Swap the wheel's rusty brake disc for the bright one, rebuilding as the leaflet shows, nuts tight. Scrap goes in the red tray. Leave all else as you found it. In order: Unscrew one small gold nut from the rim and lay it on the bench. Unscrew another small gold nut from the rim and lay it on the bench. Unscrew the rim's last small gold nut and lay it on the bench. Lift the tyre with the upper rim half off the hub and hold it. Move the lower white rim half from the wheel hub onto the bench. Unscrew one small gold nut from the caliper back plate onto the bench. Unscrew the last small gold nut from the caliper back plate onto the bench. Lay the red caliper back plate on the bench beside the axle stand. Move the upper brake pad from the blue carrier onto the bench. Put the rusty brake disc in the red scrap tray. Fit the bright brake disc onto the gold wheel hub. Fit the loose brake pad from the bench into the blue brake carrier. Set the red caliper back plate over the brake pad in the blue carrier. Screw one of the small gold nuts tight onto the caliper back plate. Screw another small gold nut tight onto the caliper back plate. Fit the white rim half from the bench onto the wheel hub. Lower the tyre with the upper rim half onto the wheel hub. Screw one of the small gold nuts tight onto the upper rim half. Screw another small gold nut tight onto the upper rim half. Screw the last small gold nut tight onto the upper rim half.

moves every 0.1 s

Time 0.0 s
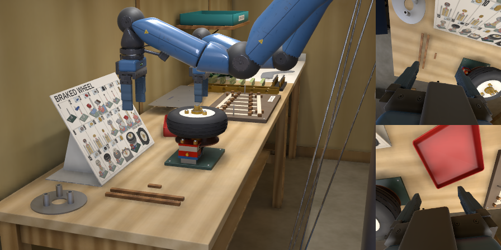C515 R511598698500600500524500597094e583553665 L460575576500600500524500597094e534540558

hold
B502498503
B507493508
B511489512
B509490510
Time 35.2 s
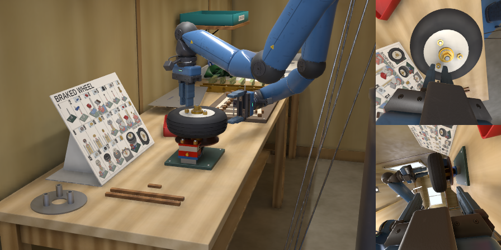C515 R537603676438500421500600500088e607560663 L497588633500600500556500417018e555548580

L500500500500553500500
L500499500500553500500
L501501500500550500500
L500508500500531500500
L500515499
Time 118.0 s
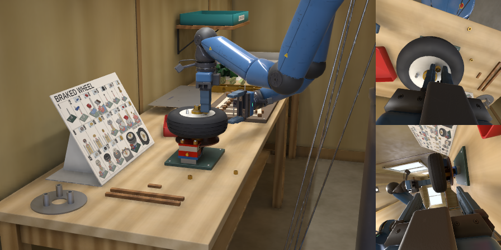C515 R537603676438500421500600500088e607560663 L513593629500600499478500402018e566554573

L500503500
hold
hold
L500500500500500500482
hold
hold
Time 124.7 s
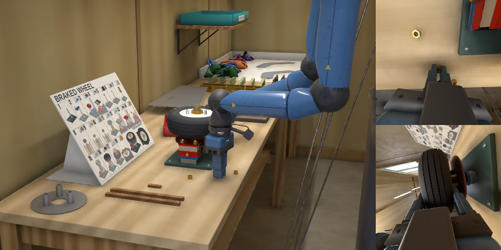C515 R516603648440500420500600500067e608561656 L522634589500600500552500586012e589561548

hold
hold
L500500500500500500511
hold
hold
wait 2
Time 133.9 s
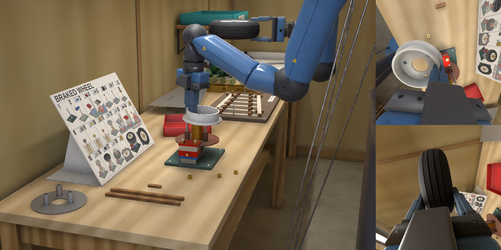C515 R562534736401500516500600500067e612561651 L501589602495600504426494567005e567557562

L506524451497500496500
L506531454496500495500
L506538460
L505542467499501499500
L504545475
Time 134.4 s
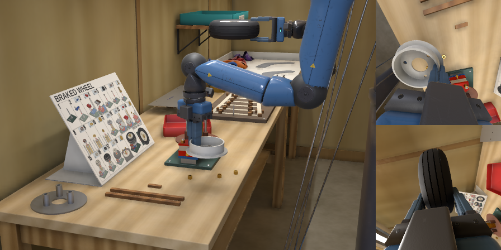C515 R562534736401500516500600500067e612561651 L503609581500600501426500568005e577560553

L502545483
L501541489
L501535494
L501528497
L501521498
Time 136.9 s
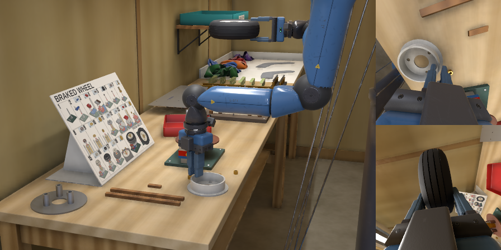C515 R562534736401500516500600500067e612561651 L504627576500600500429500570015e579560552

L501480500500519500500
L500482501500529500500
L500482504500537500500
L500481507500542500500
L501482509500545500500
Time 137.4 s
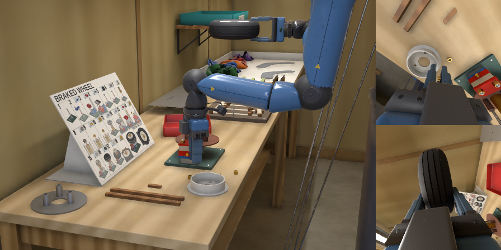C515 R562534736401500516500600500067e612561651 L504616578500600500478500598015e579560552

L501483511500546500507
L500486512500545499500
L500489512500545500500
L501492511500546500500
L501494510500546500500
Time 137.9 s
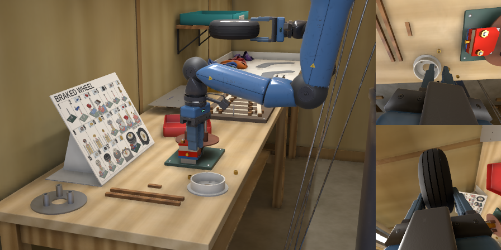C515 R562534736401500516500600500067e612561651 L504609585500600500561500580022e577560554

L500495510500545500500
L500495510500545500500
L500495511500546500500
L501496512500546500500
L501497513500545500500
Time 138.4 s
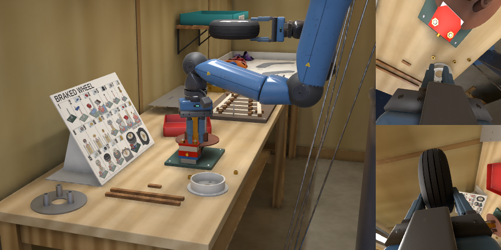C515 R562534736401500516500600500067e612561651 L504607591500600500600500505022e575559556

L500497513500545500500
L500497513501546500500
L501497514501546500500
L501498515500545500500
L501498515500545500500
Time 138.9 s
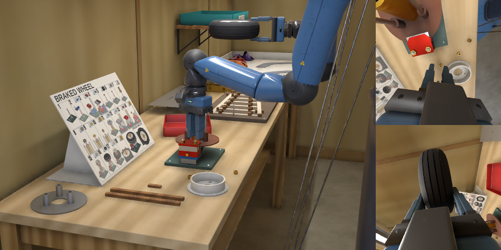C515 R562534736401500516500600500067e612561651 L504606600500600500569500427022e572558559

L500499516500545500500
L500499516500544500500
L501499514500540500500
L501499513501535500500
L501500510501528500500
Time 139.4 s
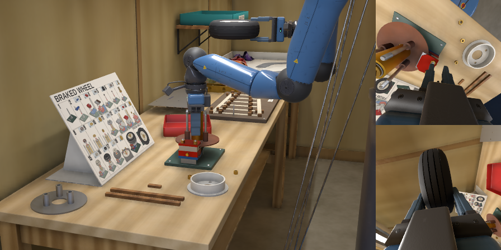C515 R562535736401500516500600500067e612561651 L504606608500600500498500400022e569557562

L500500508500522500500
L500499505500516500500
L500499503501511500500
L501500501501506500500
hold
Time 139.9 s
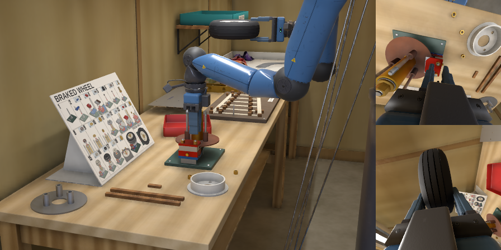C515 R562534736401500516500600500067e612561651 L504606611500600500470500405022e568557564

L501499499
hold
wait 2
L501507499500501500500
L501514499
L501515499
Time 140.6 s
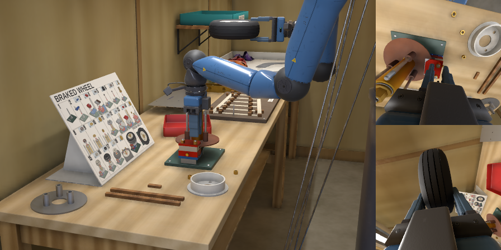C515 R562534736401500516500600500067e612561651 L504609611500600500469500405022e568557564

L500512499
L500510499
L500508499
L500504500
hold
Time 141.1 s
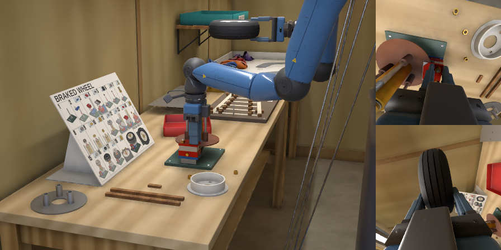C515 R562534736401500516500600500067e612561651 L504614611500600500469500405022e568557563

hold
L501499499500501500478
hold
hold
hold
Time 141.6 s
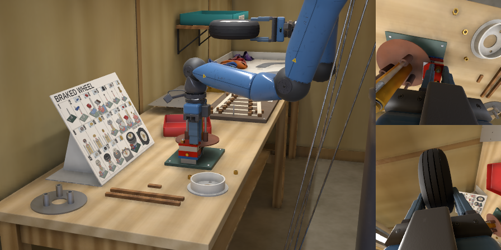C515 R562534736401500516500600500067e612561651 L504614611500600500468500405018e568557564

hold
hold
L500500499500496500500
L500500499500477500500
L500500499500457500500
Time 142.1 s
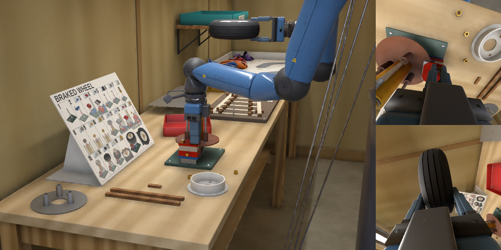C515 R562534736401500516500600500067e612561651 L504614611500600500483500402012e568557564

L500500499500449500500
L500500499500447500500
L501500499500447500500
L501500499500447500500
L501500499500447500500
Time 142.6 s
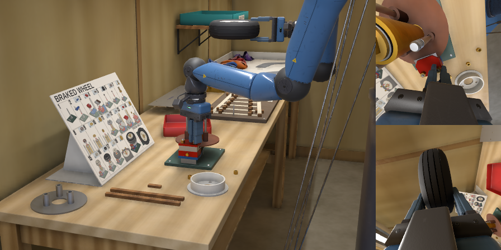C515 R562534736401500516500600500067e612561651 L504614611500600500573500431012e569557563

L501500499500447500500
L501500499500447500500
L501500499500447500500
L501500499500447500500
L501500498500447500500
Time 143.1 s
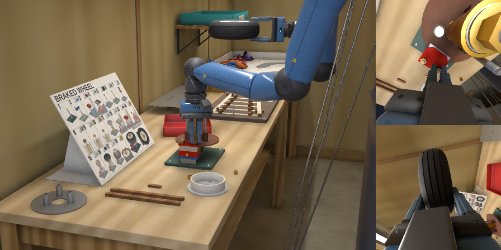C515 R562534736401500516500600500067e612561651 L504614611500600500597500524012e569557563

L501500498500446500500
L501500499500446500500
L501500499500447500500
L501500499501447500500
L501500499501447500500
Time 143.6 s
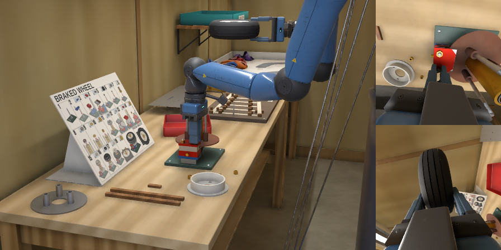C515 R562534736401500516500600500067e612561651 L504614611499600500531500595012e569557563

L501500499500447499500
L501500499500447499500
L501500499500447500500
L501500499500447500500
L501501499500447500500
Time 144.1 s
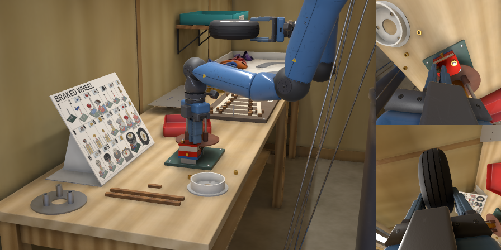C515 R562534736401500516500600500067e612561651 L504614611500600500436500577012e568557564

L501501499501447500500
L501501499501447500500
L501501499500447500500
L501501499500450500500
L501501499500469500500
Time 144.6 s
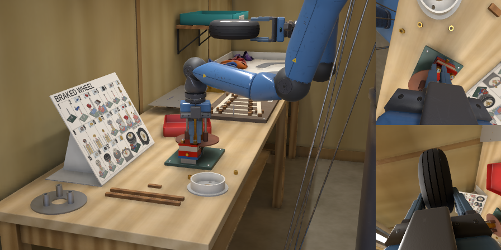C515 R562534736401500516500600500067e612561651 L504614611500600500401500489012e569557563

L501501499500489500500
hold
hold
L501501499500501500510
L501501499500501500506
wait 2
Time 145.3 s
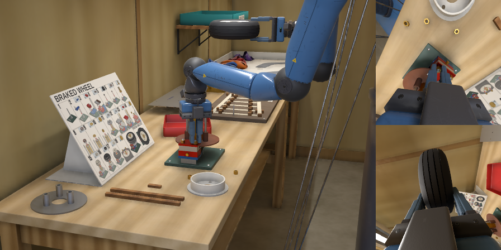C515 R562534736401500516500600500067e612561651 L504614611500600500402500480012e569557564

hold
L500499500
L500499500500504500500
L500499500500522500500
L500499499500542500500
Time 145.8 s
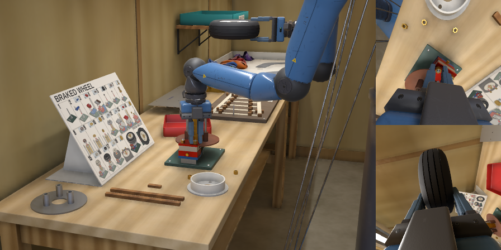C515 R562534736401500516500600500067e612561651 L504614611500600500400500494018e568557564

L500499499500551500500
L500499499501553500500
L501500499501554500500
L501500499500553500500
L500499499500553500500
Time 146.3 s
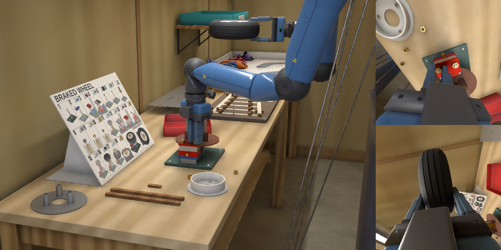C515 R562534736401500516500600500067e612561651 L504614611500600500440500580018e569557563

L500499499500553500500
L501500499500553500500
L501500500500553500500
L501499499500553500500
L500499499500553500500
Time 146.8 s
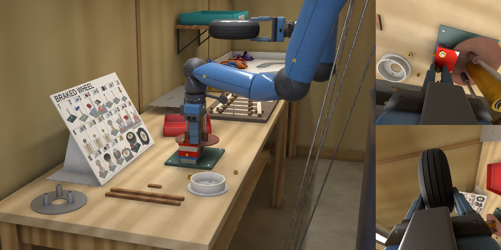C515 R562534736401500516500600500067e612561651 L504614611500600500536500593018e569557564

L500500499500553500500
L500500499500553500500
L501499499500553500500
L501499499500553500500
L501499499500553500500
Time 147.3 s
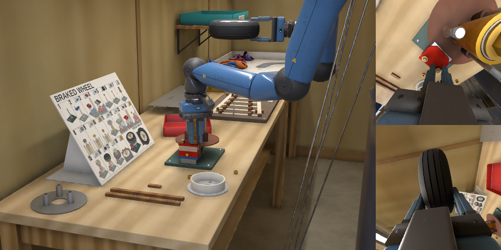C515 R562534736401500516500600500067e612561651 L504614611500600500598500520018e568557564

L500500499500553500500
L500500500501553500500
L500499500501554500500
L501499499500553501500
L501500499500553501500
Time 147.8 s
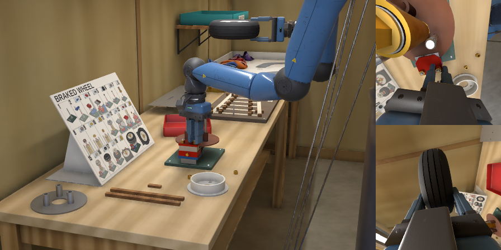C515 R562534736401500516500600500067e612561651 L504614611500600500569500428018e569557564

L501500499500553500500
L500499499500553500500
L500499499500553500500
L500499499500550500500
L501500499500531500500
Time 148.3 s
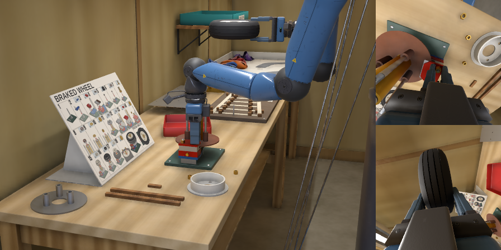C515 R562534736401500516500600500067e612561651 L504614611500600500477500403018e568557564

hold
hold
L500499499500500500482
hold
hold
hold
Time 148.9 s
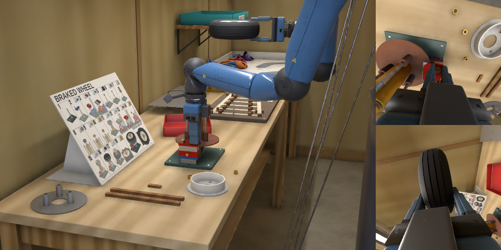C515 R562534736401500516500600500067e612561651 L504614611500600500468500405018e568557564

hold
hold
L501499499500497500500
L501499499500478500500
L501499499500458500500
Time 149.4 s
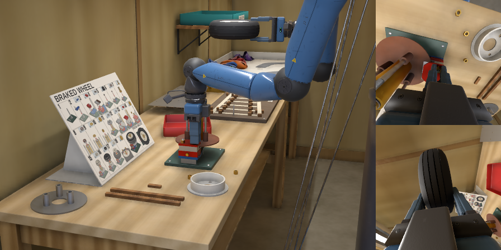C515 R562534736401500516500600500067e612561651 L504614611500600500482500402012e568557564

L501499499500449500500
L501499499500447500500
L501499499500446500500
L501500499500447500500
L501500499500447500500
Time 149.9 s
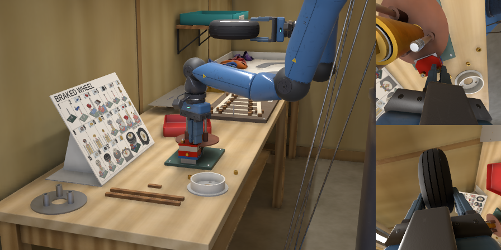C515 R562534736401500516500600500067e612561651 L504614611500600500572500431012e568557564

L501500499500447500500
L501500499500447500500
L501500499500447500500
L501500499500447500500
L501500499500447500500
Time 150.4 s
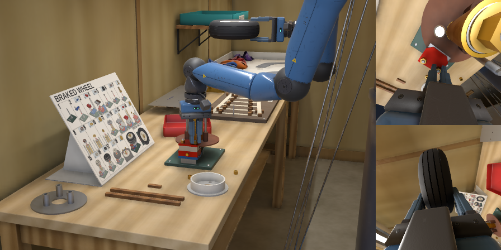C515 R562535736401500516500600500067e612561651 L504614611500600500597500524012e568557564

L501500499500447500500
L501500499500446500500
L501500499500446500500
L501500499500447500500
L501500499500447500500
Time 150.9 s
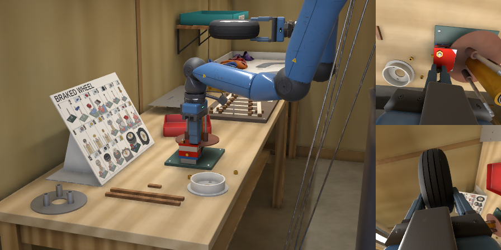C515 R562534736401500516500600500067e612561651 L504614611500600500531500595012e569557564

L501500499500447500500
L501500499500447500500
L501500499500447500500
L501500499500447500500
L501500499500447500500
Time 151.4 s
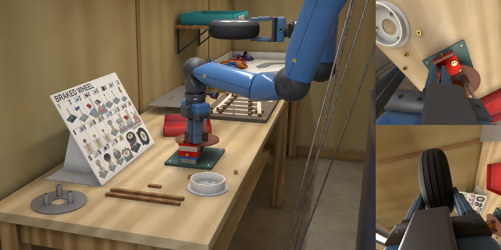C515 R562534736401500516500600500067e612561651 L504614611500600500436500577012e569557564

L501500499500447500500
L501500499500447500500
L501500499501447500500
L501500499501450500500
L501500500500469500500
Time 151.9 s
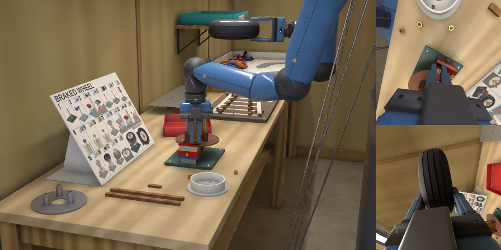C515 R562534736401500516500600500067e612561651 L504614611500600500401500489012e569557563

L501500500500489500500
hold
hold
L501500499500501500510
L501500499500501500506
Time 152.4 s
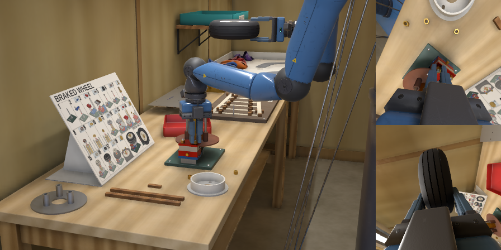C515 R562534736401500516500600500067e612561651 L504614611500600500402500480012e569557563

hold
hold
hold
hold
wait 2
L500499500500503500500
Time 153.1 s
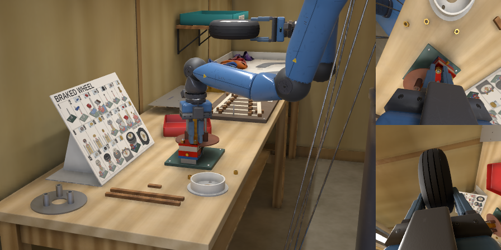C515 R562534736401500516500600500067e612561651 L504614611500600500402500480018e569557563

L500499499500522500500
L500499499500542500500
L500499499500551500500
L500499499500553500500
L501499499500553500500
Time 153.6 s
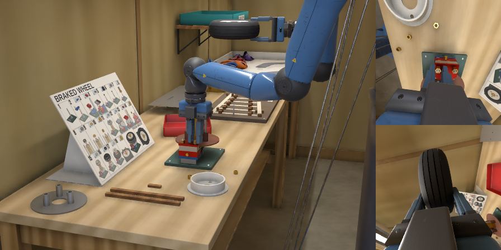C515 R562534736401500516500600500067e612561651 L504614611500600500414500550018e568557564

L501500499500553500500
L501500499500553500500
L500499499500553500500
L500499500500553500500
L500499500500554500500
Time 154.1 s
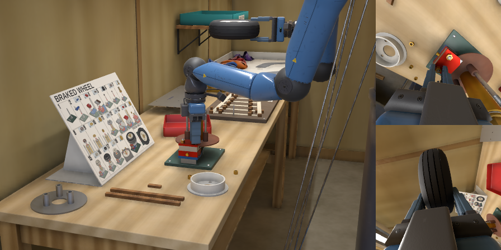C515 R562534736401500516500600500067e612561651 L504614611500600500496500600018e569557563

L501500499500553500500
L501500499500553500500
L500500499500553500500
L500499499500553500500
L501499499500553500500
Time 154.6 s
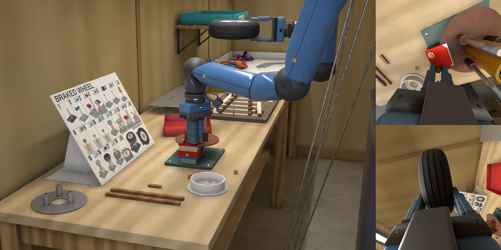C515 R562534736401500516500600500067e612561651 L504614611500600500583500556018e568557563

L501499499500553500500
L500500499500553500500
L500500499500553500500
L501499499500553500500
L501499499500553500500
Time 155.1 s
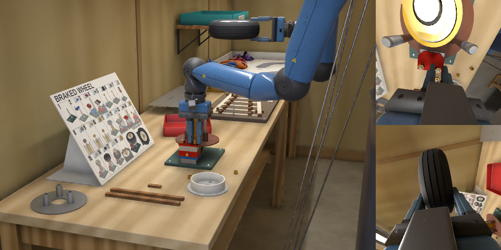C515 R562534736401500516500600500067e612561651 L504614611500600500592500460018e568557564

L501500499500553501500
L500500500500553501500
L500499500500554500500
L500499499500553500500
L501499499500553500500
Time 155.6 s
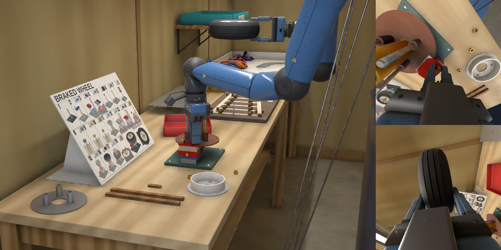C515 R562534736401500516500600500067e612561651 L504614611500600500516500401018e568557564

L501500499500550500500
L500500499500531500500
L500499499
hold
L501499499500500500482
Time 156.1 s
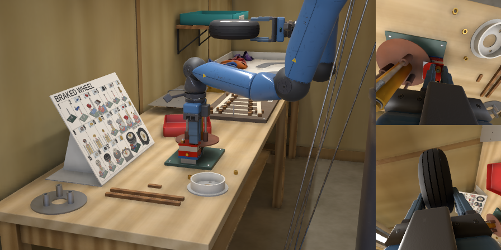C515 R562534736401500516500600500067e612561651 L504614611500600500468500405018e568557564

L501500499
hold
hold
hold
hold
L500499499501496500500
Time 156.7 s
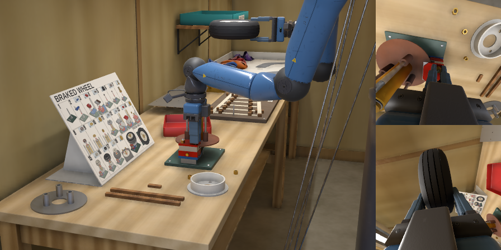C515 R562534736401500516500600500067e612561651 L504614611500600500468500405012e568557564

L500499499501478500500
L500499499500458500500
L500499499500449500500
L500499499500447500500
L500499499500447500500
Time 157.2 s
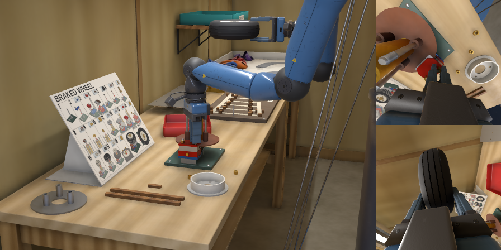C515 R562534736401500516500600500067e612561651 L504614611500600500540500408012e568557564

L500499499500447500500
L500500499500447501500
L500500499500446501500
L500500499500446500500
L500500499500447500500
